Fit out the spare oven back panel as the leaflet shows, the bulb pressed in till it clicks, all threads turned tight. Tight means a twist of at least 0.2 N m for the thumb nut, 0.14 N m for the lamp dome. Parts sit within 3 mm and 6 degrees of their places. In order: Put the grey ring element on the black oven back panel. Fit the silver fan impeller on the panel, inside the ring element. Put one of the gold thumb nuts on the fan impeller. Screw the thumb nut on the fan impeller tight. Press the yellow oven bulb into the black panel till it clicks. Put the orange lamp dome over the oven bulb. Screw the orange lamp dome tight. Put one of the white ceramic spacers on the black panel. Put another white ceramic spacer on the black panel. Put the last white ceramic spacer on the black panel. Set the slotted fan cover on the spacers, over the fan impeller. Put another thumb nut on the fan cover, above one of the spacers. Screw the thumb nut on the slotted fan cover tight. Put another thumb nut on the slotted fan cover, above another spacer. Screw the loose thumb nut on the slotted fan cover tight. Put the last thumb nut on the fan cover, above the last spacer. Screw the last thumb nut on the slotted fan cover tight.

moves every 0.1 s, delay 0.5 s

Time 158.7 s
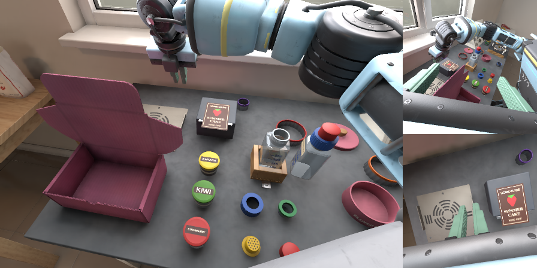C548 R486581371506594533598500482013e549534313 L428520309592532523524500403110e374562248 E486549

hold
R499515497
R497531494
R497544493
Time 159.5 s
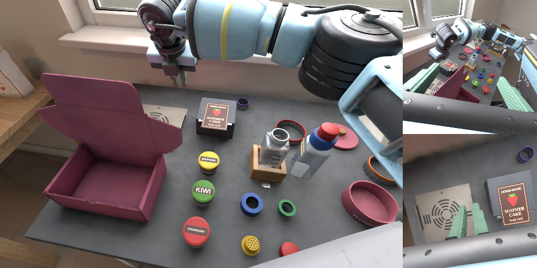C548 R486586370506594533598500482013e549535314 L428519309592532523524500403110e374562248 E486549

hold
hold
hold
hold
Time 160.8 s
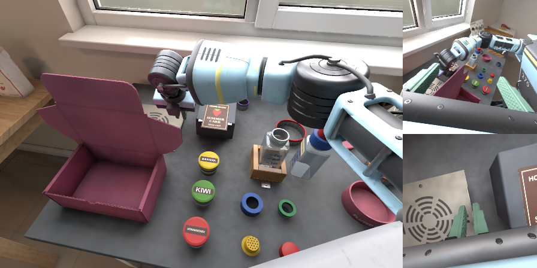C548 R484614367506594533598500482013e548550314 L428520309592532523524500403110e374562248 E486549

hold
hold
R500499500500500500487
hold
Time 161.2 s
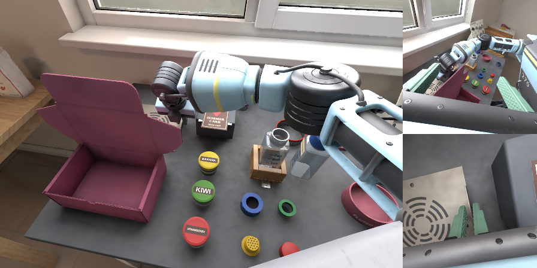C548 R485620367506594533598500482013e548554314 L428519309592532523524500403110e374562248 E486549

hold
hold
hold
hold
R500486501
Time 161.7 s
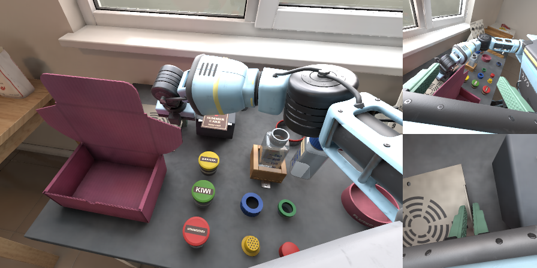C548 R485622367506594533598500482013e548555314 L428519309592532523524500403110e374562248 E486549

R500470501
R499457500
R501451499
R507449498
R513451496
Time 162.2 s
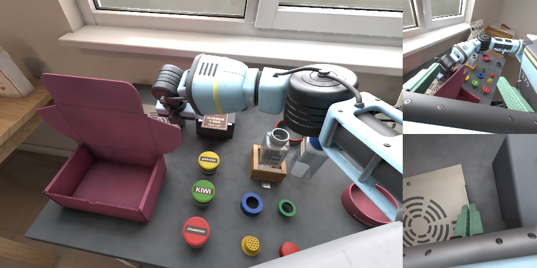C548 R485622367506594533598500482003e548555314 L428519309592532523524500403110e374562248 E486549

R520456493e527475501
R526458491e532475500
R532462490e535479499
R535465489e538481497
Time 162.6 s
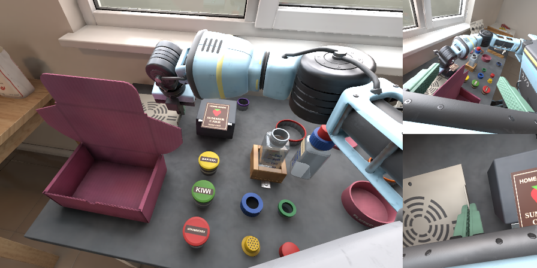C548 R485605367507594533598499482003e549546314 L428519309592532523524500403110e374562248 E486549

R536466488
R536467488
R536467488
R534468489
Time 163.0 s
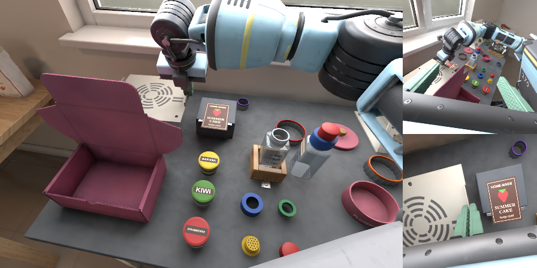C548 R493585364506594533598500482003e560535315 L428519309592532523524500403110e374562248 E486549

R527474491
R519481494
R510490497500500500500
hold
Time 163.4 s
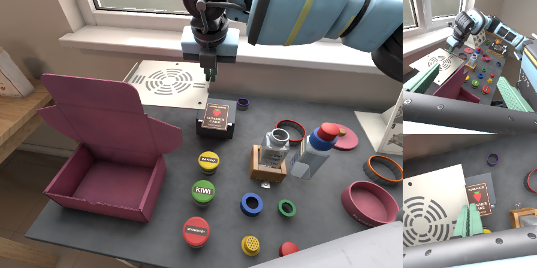C548 R509570359506594533598500482003e576528313 L428520309592532523524500403110e374562248 E486549

hold
hold
R500499500501500502500
B499498499
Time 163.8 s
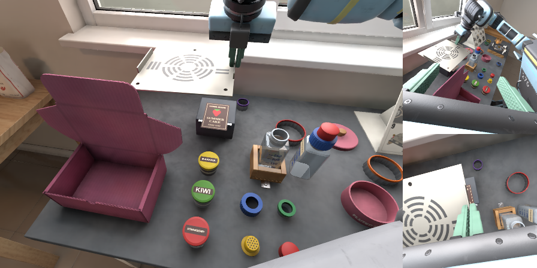C548 R521559355506594533598500482003e587524309 L428520309592532523524500403110e374562248 E486549

B498496498
B497493496
B496490495
B495487493
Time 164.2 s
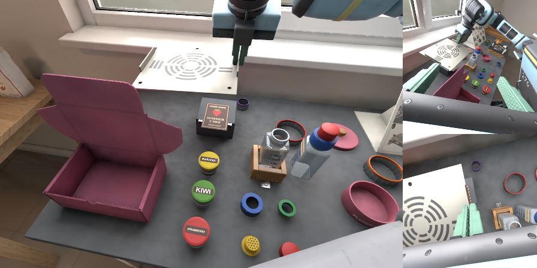C548 R522559354507594533598499482003e587523309 L428520309592532523524500403110e374562248 E486549

B493485492
B492482490
B491480489
B490478488
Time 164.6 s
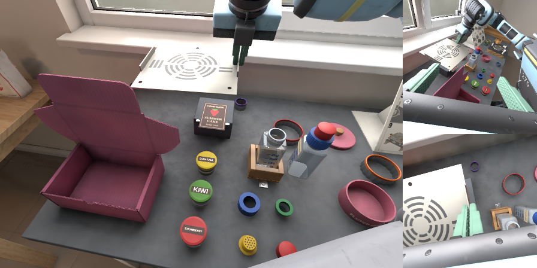C548 R522558355506594534598500482003e588523309 L428520309592532523524500403110e374562248 E486549

B489475487
B488473485
B487471484
B486469484
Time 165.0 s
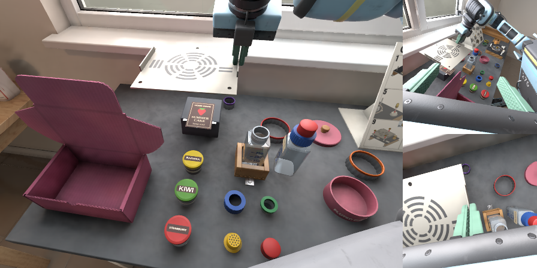C548 R522559355506594534598500482003e588523309 L428520309592532523524500403110e374562248 E486549

B486467483
B485466481
B484465481
B484464481
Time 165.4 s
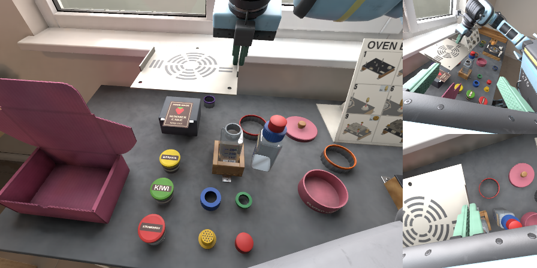C548 R522559354506594534598500482003e588523309 L428520309592532523524500403110e374562248 E486549

B483463480
B483462479
B483461479
B483461479
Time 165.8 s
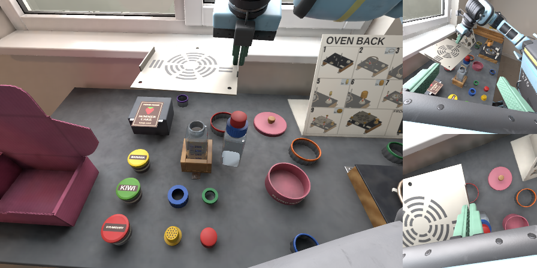C548 R522558355506594534598500482003e591523308 L428520309592532523524500403110e376562249 E486549

B482461479
B482462479
B483462479
B483462480
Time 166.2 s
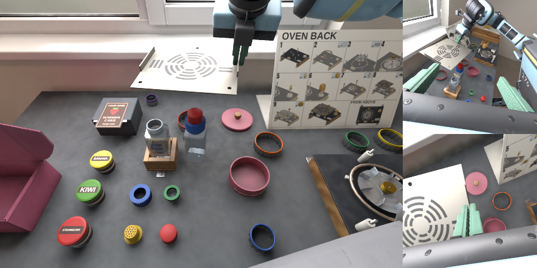C548 R522559355506594534598500482003e588523309 L428520309592532523524500403110e374562248 E486549

B484463480
B484464480
B484465481
B485466482
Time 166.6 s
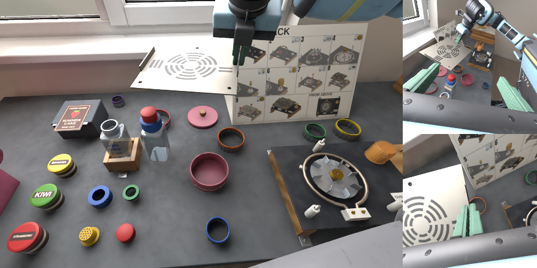C548 R522559355506594534598500482003e588523309 L428520309592532523524500403110e374562248 E486549

B486468483
B486470484
B487472485
B488473485
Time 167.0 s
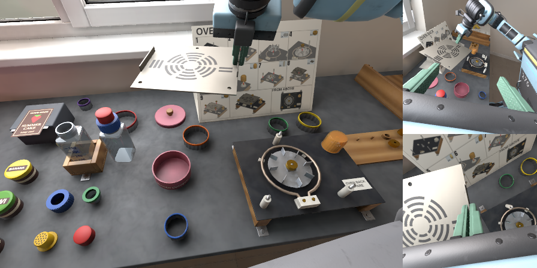C548 R522559355506594534598500482003e588523309 L428520309592532523524500403110e374562248 E486549

B489475487
B491478488
B492481489
B492483491
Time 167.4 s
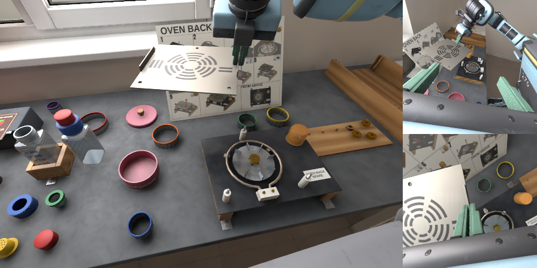C548 R522559354506594534598500482003e588523309 L428520309592532523524500403110e374562248 E486549

B493485493
B495488494
B496491495
B498494496
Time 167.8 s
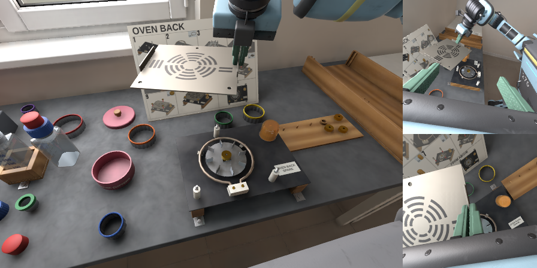C548 R521559355506594534598500482003e587523309 L428520309592532523524500403110e373562248 E486549

B499497498
hold
hold
R502510492500495501500
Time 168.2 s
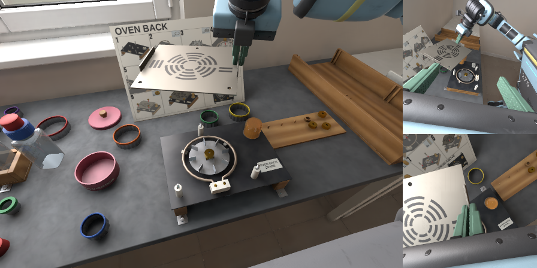C548 R521558355506594534598500482003e587523309 L428520309592532523524500403110e374562248 E486549

R506523484500489501500
R509532478500485501500
R508535475500483501500
R507534476500482501500
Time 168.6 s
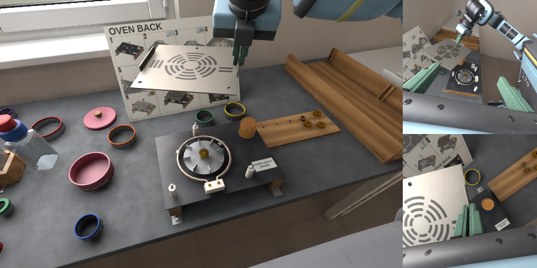C548 R522559355506594534598500482003e588523309 L428520309592532523524500403110e374562248 E486549

R507531478499483502500
R507530479499487502500
R506530480499492502500e518512491
R504528486498496502500
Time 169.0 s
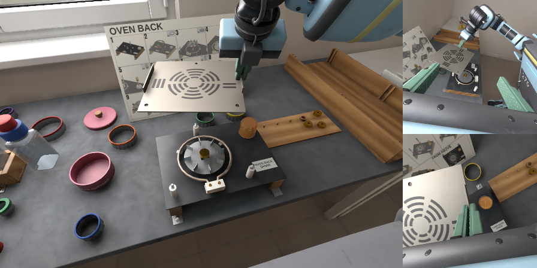C548 R524567349502594535600500497003e595528307 L428520309592532523524500403110e374562248 E486549

R501523494498499503500
R500514498
hold
R500499500500500501500
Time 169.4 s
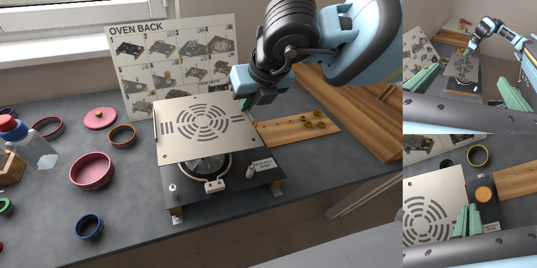C548 R527582339492594534598500521003e605537304 L428520309592532523524500403110e374562248 E486549

hold
R499500500
R498504498
R498507497499500502500
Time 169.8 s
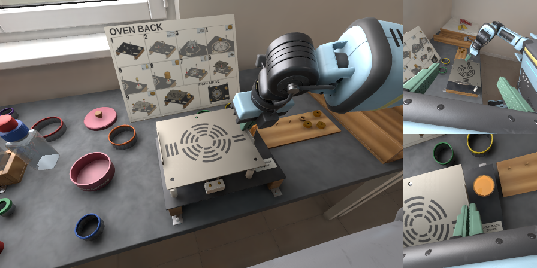C548 R528593335490594532597502524003e609541302 L428520309592532523524500403110e374563248 E486549

R498505498
hold
hold
hold
R500502500
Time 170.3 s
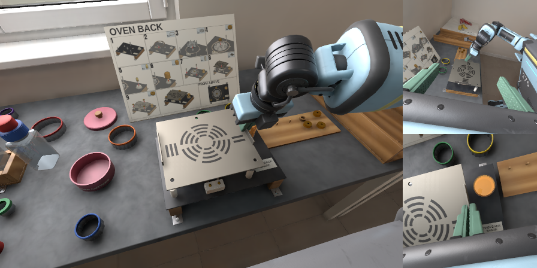C548 R528594335490594532597502524003e608542302 L428520309592532523524500403110e374563248 E486549

R500504500
R501505499499500501500
R500504499
R500503500
hold
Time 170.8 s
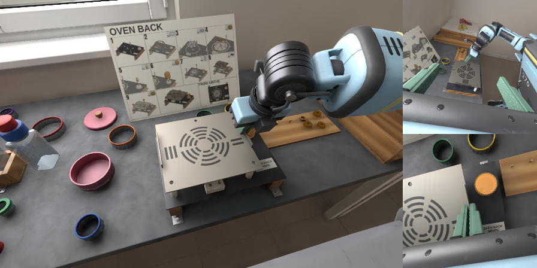C548 R527595335489594532597503524003e608543302 L428520309592532523524500403110e374563248 E486549

hold
hold
R500500499
R499502499
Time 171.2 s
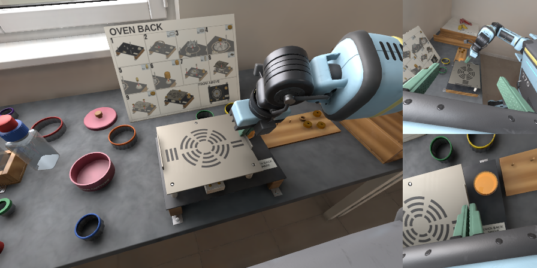C548 R527598335489594531597503524003e609544302 L428520309592532523524500403110e374563248 E486549

R499504499
R499504500
R500505500
R500504500
hold
